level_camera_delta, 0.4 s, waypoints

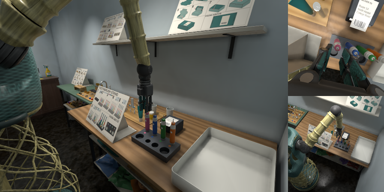R 2 331 749, 0 100 1, 72 0 -70, 31. Base. Camera 1335, -1 32 95, 100 2 0

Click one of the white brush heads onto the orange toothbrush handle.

R487487564500501500494 B500500500
